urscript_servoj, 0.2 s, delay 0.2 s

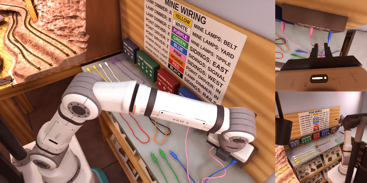R joints 43 28 73 14 72 -62, 549 -383 123, 25 8 -97, 28 -96 0, 21. Torso joints 311. Camera 150 -527 727, 36 62 -69, 86 -52 -2
servoj([0.7461, 0.4820, 1.2697, 0.2393, 1.2624, -1.0846])
rq_move(207)
set_torso([0.311])

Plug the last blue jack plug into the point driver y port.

servoj([0.7425, 0.4178, 1.3792, 0.2716, 1.3439, -1.5642])
